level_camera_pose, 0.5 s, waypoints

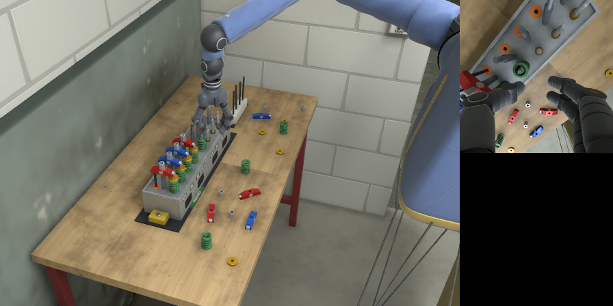R -59 973 1463, -1 100 2, 93 0 38, 40, tips 0 -32 176, 15 30 178, -15 30 178. Base. Camera 1162, 0 60 80, 100 0 0
R485743616499600502593500538040t500500500i500500500m500500500 B500500500

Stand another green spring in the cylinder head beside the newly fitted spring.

R511756612500600500594500534040
